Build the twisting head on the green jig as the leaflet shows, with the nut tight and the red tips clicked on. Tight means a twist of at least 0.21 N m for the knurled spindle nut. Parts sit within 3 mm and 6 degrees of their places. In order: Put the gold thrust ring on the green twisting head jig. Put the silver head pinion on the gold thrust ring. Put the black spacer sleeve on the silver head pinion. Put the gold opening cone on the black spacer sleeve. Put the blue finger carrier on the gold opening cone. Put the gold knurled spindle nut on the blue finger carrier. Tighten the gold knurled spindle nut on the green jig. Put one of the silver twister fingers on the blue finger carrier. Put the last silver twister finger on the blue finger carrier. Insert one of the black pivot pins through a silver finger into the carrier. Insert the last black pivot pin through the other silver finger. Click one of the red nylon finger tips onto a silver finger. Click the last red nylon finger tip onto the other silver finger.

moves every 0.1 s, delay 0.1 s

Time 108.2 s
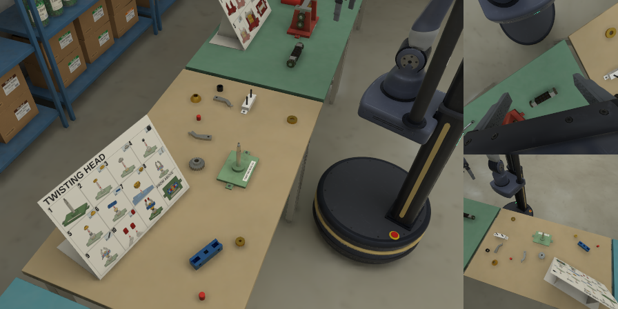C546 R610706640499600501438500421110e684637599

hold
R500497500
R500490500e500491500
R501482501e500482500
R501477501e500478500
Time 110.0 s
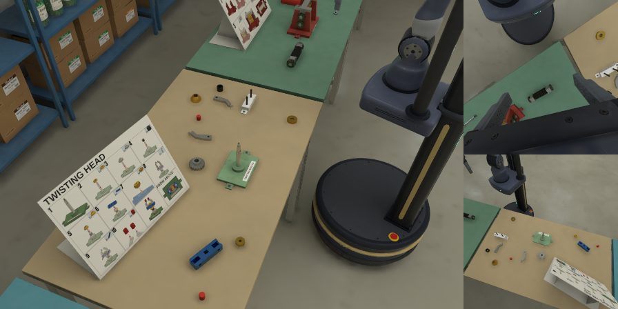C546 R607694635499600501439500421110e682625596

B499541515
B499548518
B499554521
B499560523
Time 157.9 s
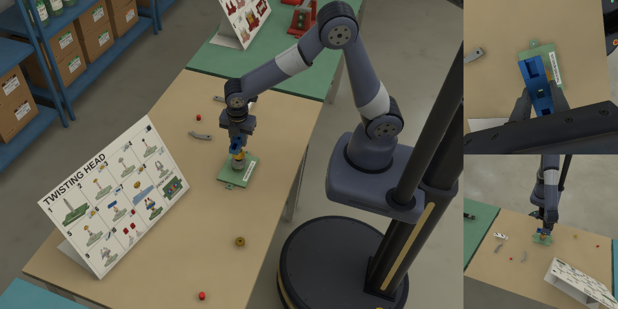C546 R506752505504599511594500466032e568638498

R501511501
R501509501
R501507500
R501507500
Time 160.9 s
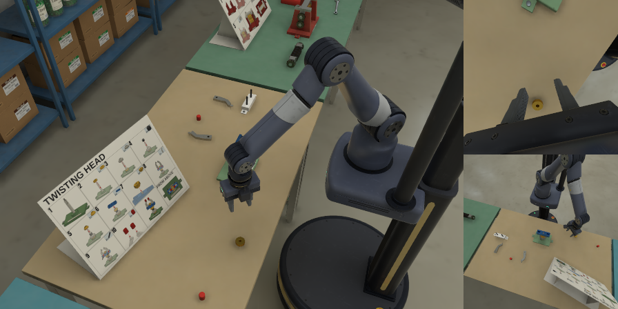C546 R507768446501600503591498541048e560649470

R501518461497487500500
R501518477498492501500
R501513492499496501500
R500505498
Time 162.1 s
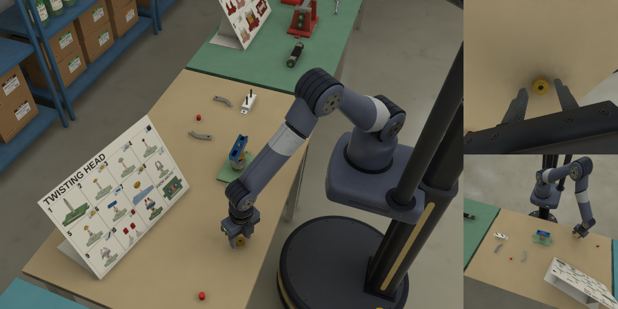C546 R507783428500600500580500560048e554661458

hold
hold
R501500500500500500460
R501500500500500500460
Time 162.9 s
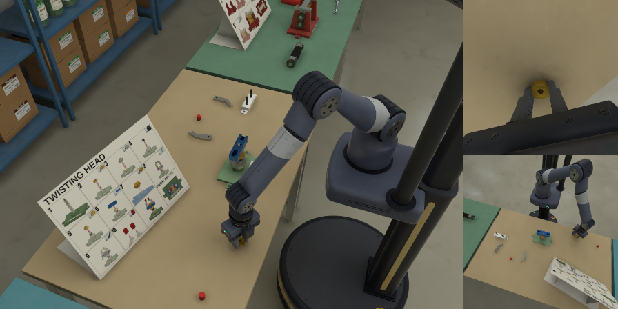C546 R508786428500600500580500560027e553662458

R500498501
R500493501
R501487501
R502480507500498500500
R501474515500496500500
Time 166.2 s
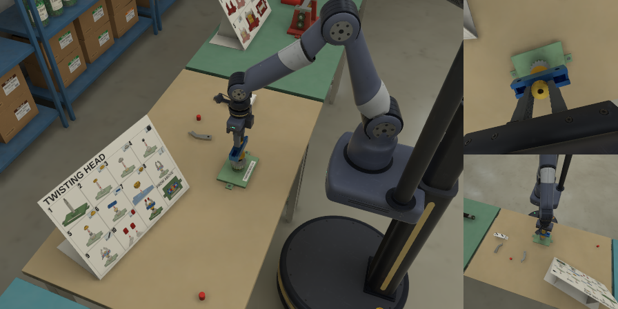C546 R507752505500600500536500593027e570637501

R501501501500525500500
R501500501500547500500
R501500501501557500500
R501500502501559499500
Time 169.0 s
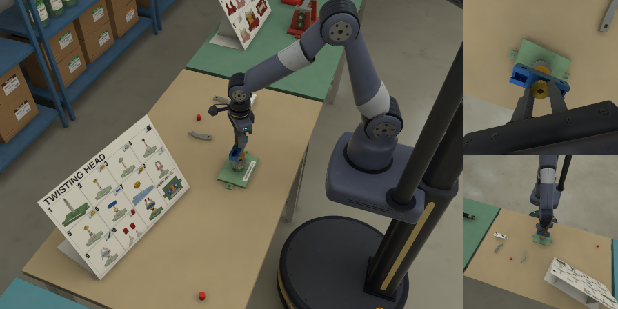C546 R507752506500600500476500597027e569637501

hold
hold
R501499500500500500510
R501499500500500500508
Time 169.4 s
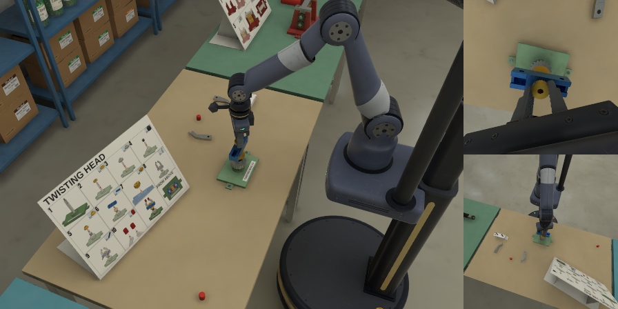C546 R507752506500600500486500599027e569637501

hold
hold
R501500501499487500500
R501500501499463500500
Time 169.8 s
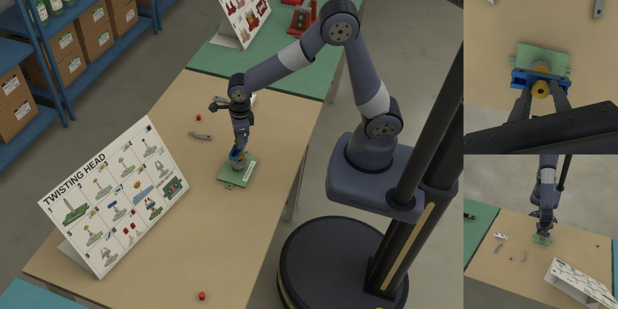C546 R507752506500600500484500599035e569637501

R501499501500447500500
R501499500500441501500
R501499500499440501500
R501499500499442500500
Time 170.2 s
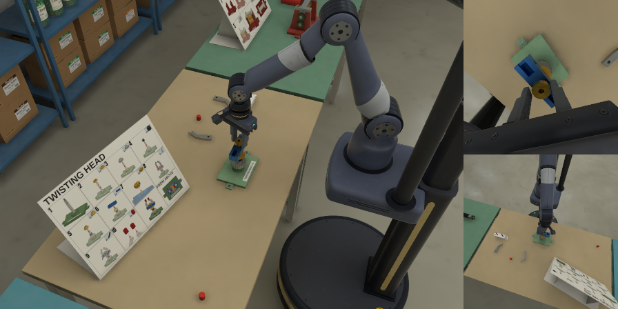C546 R507752506500600500419500559035e569637501

R501500501499441500500
R501500500499441500500
R501499500500441500500
R501499501500441500500
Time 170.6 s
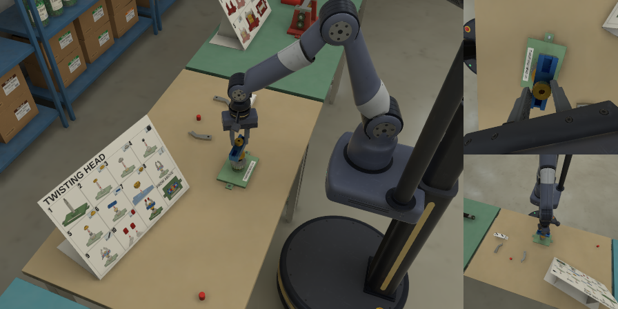C546 R507752505500600500403500474035e569637501

R501500501499442500500
R501500501499441500500
R501499500499442501500
R501499500499441501500
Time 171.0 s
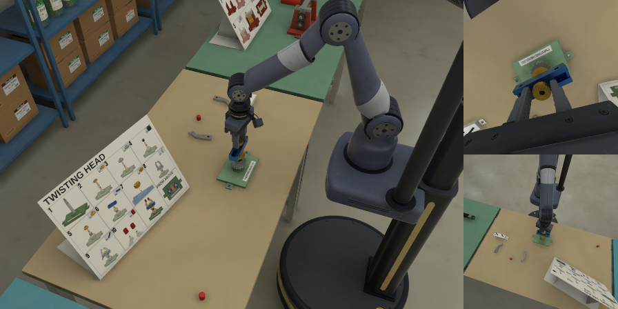C546 R507752506500600500458500409035e569637501

R501499501499441500500
R501500501500441500500
R501500500500442500500
R501499500499441500500
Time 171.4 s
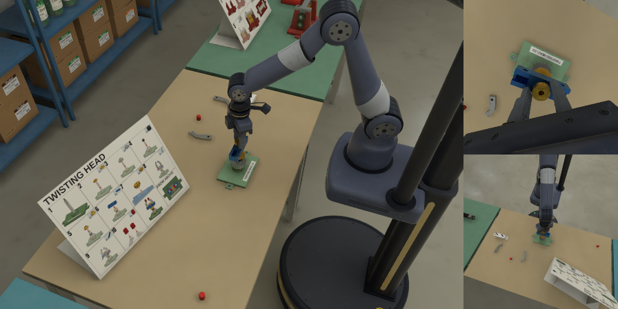C546 R507752506500600500544500410035e569637501

R500499500499441500500
R501499501499441501500
R501500501499441501500
R501499501500441501500
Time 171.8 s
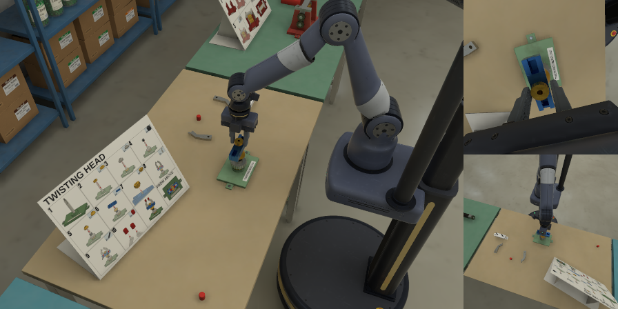C546 R507752506500600500598500478035e569637501

R501499500500442501500
R501499500500441500500
R501500500499442500500
R501500500499441500500
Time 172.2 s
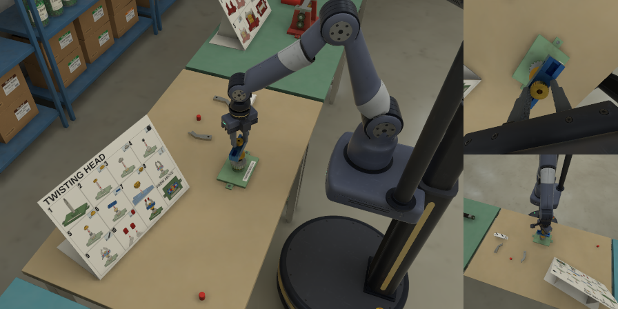C546 R507752506500600500579500561035e569637501

R501499501499454501500
R501499501500478501500
R501499501500494500500
R501500500
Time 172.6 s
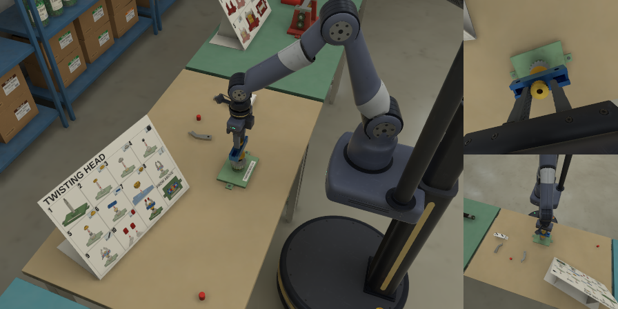C546 R507752506500600500537500593035e570637501

hold
R501500500500501500465
hold
hold
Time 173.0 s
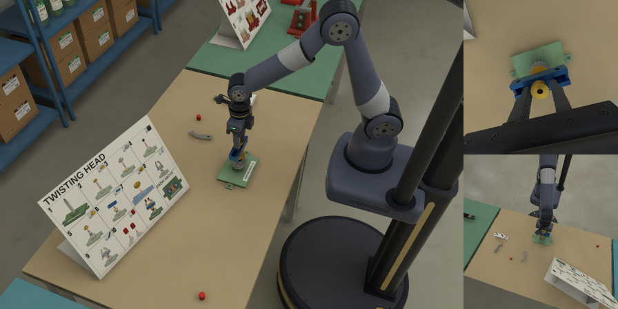C546 R507752506500600500538500593031e569637501

R501499501
hold
hold
R501499501500513500500
R501499501501536500500
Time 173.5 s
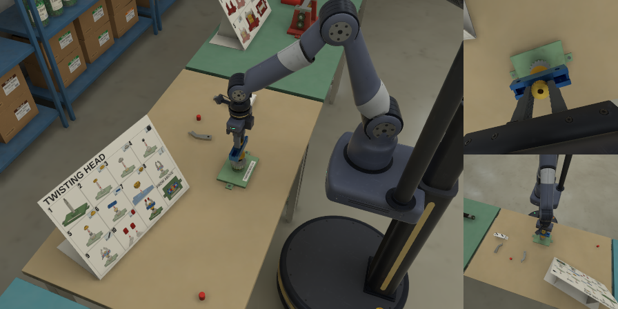C546 R507752505500600500540500592027e569637501

R501499501501553500500
R501499502501559500500
R501499502501559499500
R502499502501558499500
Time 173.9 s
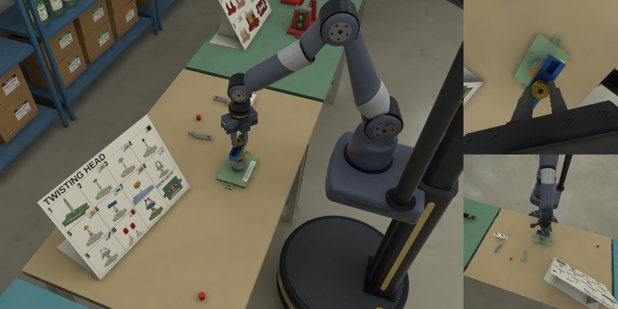C546 R507752505500600499593500538027e569637501

R502499502501559499500
R502499502501559499500
R503499502501559499500
R503499502501559499500
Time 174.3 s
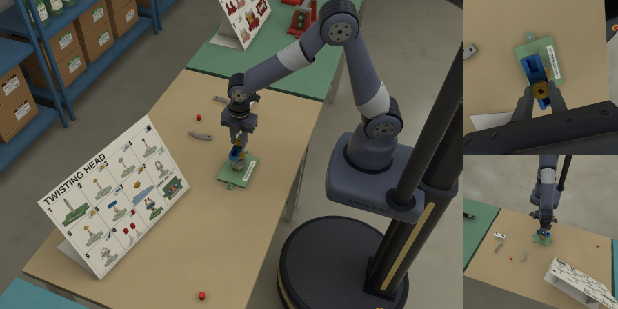C546 R506752505499600499588500452027e569637501

R504499502501558499500
R504499502501559498500
R504499501500559498500
R504499501500559499500
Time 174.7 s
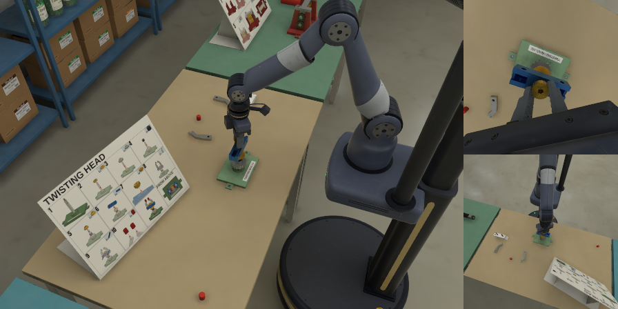C546 R506753505500600500519500402027e569637501

R504499501500559499500
R504499500500559499500
R504499500500559499500
R504499500500559499500
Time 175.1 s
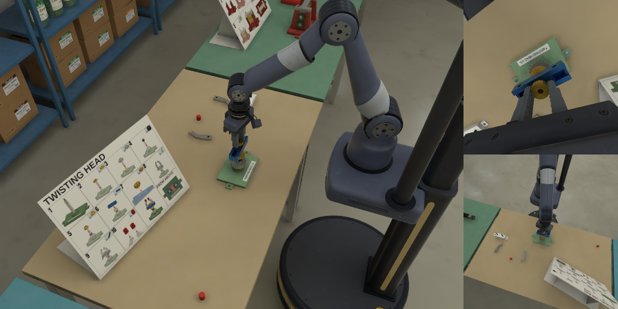C546 R506753506499600500436499423027e569637501

R504499500500559499500
R504499499500559498500
R503499499500559498500
R503499499500560499500
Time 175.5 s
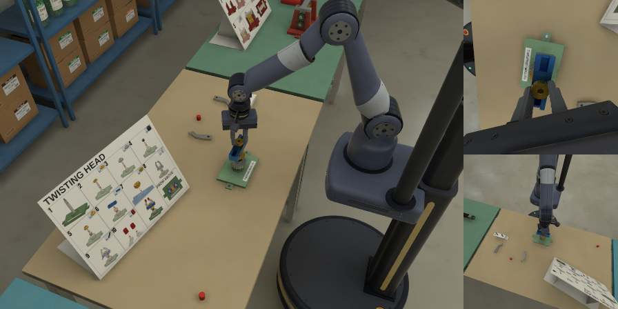C546 R506753506500600500400500501027e569637501

R502499499500559499500
R502499499500559499500
R502499499500559499500
R501499499500559499500
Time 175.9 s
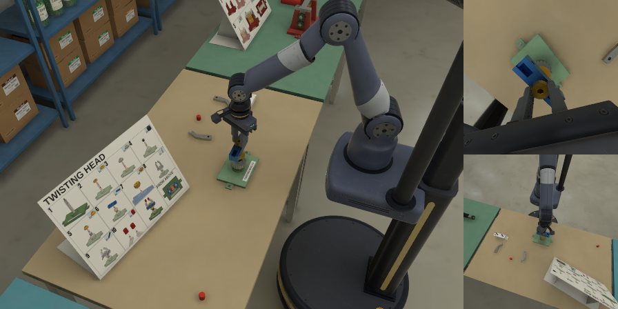C546 R507753506500600500438500578027e569637501

R501499500500546499500
R501499500500522500500
hold
hold
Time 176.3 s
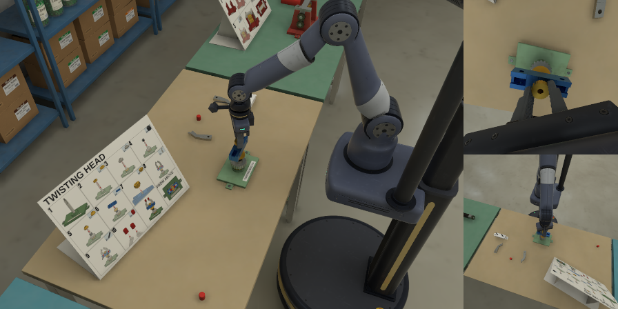C546 R507753506500600500486500599027e569638501

R501499500500500500510
R501499500500500500508
hold
hold
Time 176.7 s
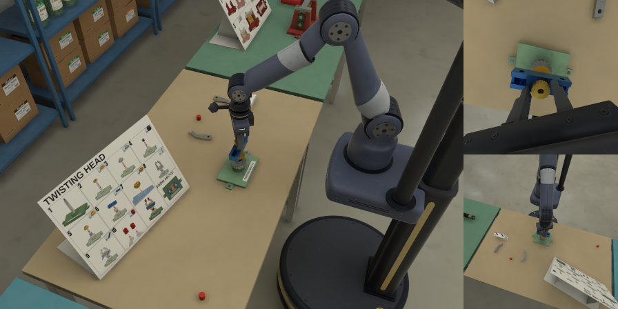C546 R507753505500600500486500599035e569638501

R501500501500496500500
R501500501500475500500
R501499500500453500500
R501499500499443501500
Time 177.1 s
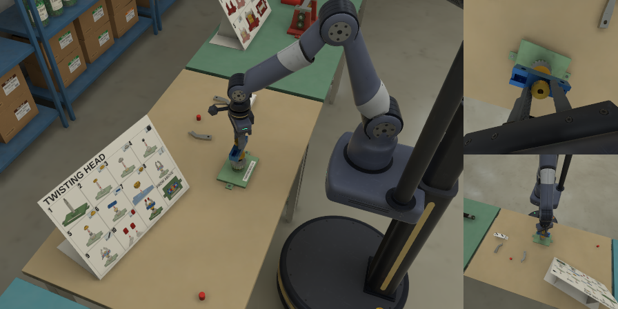C546 R507753506501600500461500592035e569638501

R501499500499442501500
R501500501499441500500
R501500501499440500500
R501499501499441500500
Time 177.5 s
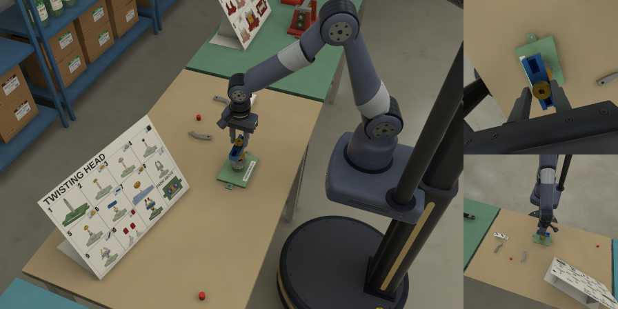C546 R507753506500600500404500530035e569638501

R501499500500441501500
R501499500500441501500
R501499500499441500500
R501500501499442500500
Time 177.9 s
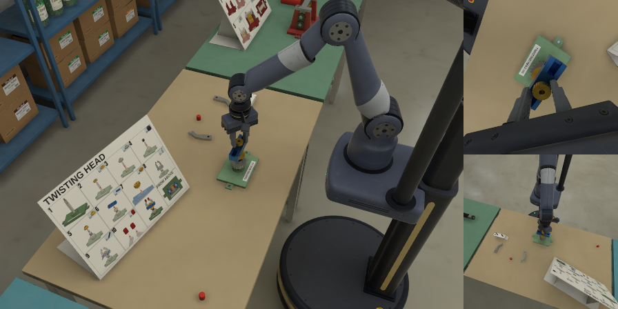C546 R507752506500600500417500444035e569637501

R501500501499442500500
R501499500500441500500
R500499500500441501500
R501500500499442500500
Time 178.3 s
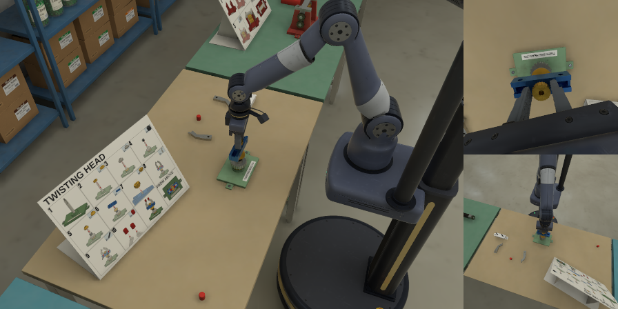C546 R507753505500600500490500400035e569637501

R501500501499441500500
R501499501499442500500
R501499501500442501500
R501499500500442501500
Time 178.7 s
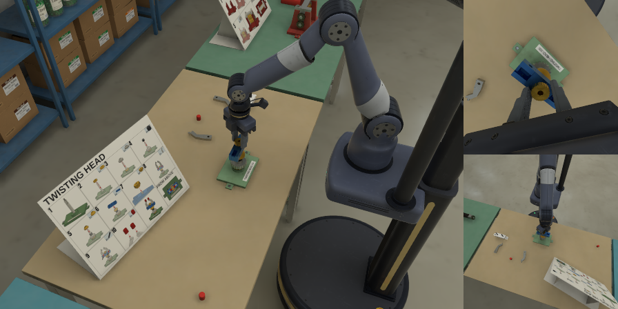C546 R507753506500600500571499429035e569638501

R501499500499441500500
R501499501499442500500
R501500501499441501500
R501500500500441501500
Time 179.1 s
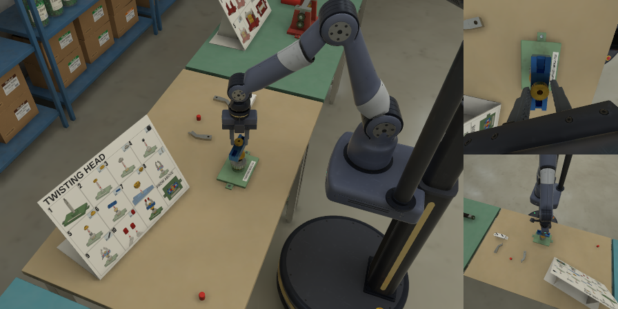C546 R507753506500600500599500510035e569638501

R501499500500441500500
R501499500500440500500
R501500501499446501500
R501500501499466500500
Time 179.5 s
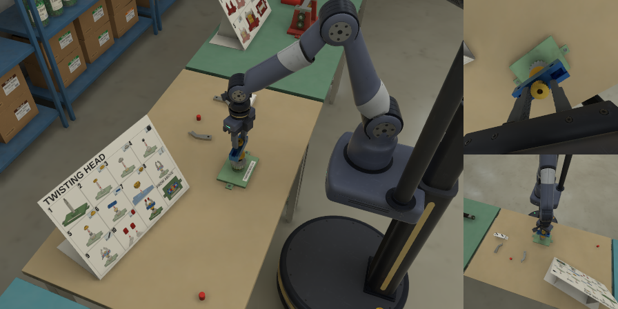C546 R507753505500600500555500583035e569638501

R501499501500488500500
hold
R501499500
R501500500500500500465
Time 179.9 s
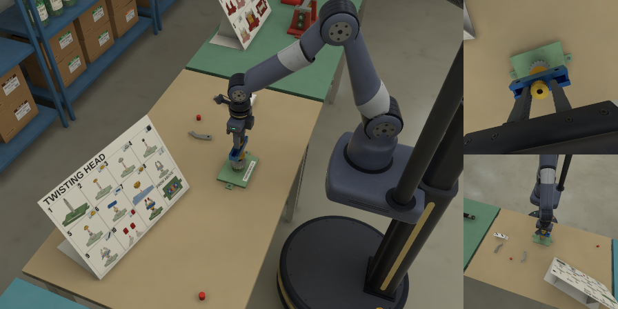C546 R507753506500600500537500593035e569637501

hold
hold
R501499501
R501499501500505500500
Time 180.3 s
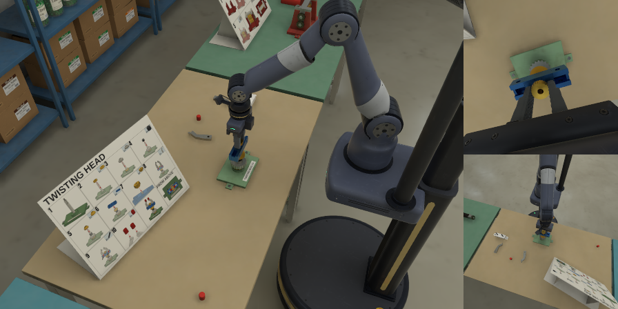C546 R507753505500600500537500593027e569638501

R501499501500525500500
R501499501500547500500
R501499501501556500500
R501499502501559500500
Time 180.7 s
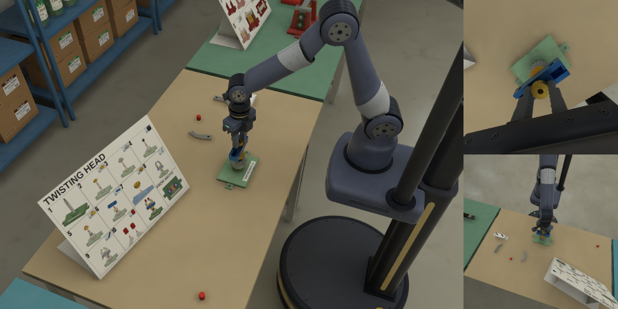C546 R507753505500600500576500565027e569638501

R502499502501559500500
R502499502501560499500
R502499502501559499500
R503499502501559499500
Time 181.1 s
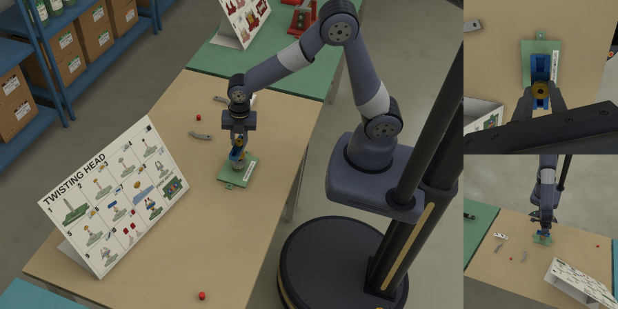C546 R506753505500600500599500483027e569638501

R503499502501558499500
R503499502501559499500
R504499502500559499500
R504499502500559499500
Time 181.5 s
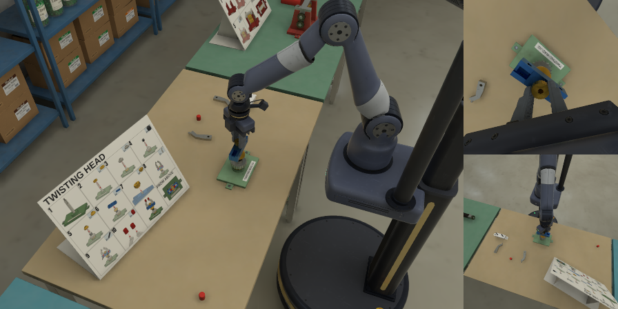C546 R506753505499600500550500413027e569638501

R504499501500559498500
R504499501500559498500
R504499501501559499500
R504499500501560499500
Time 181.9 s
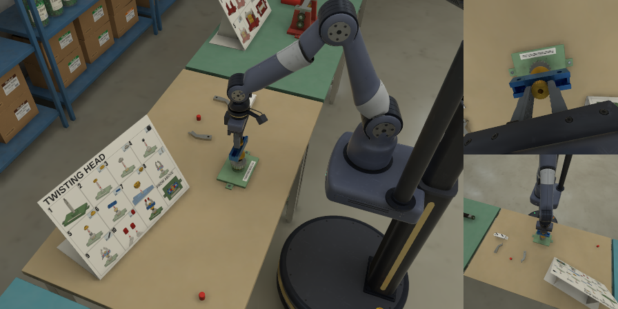C546 R506753506499600500465500406027e569638501

R504499500500560499500
R504499500500560499500
R504499499500560499500
R503499499500558499500
